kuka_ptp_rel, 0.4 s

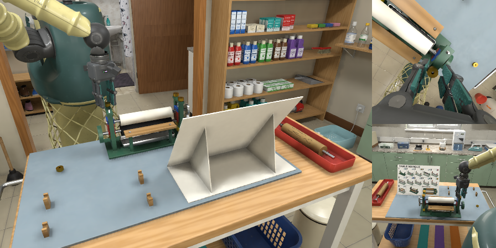R joints 139 30 43 123 -60 -58 62, 590 -98 1067, 0 -1 -100, 8 -100 1, 33. Torso joints 664. Base. Camera 1475 -446 1439, -68 57 -46, 64 77 0

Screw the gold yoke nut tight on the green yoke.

PTP_REL {A1 -5.94, A2 4.60, A3 7.29, A4 0.06, A5 -5.21, A6 -6.18, A7 -43.49}
SET_torso({t1 1.6})
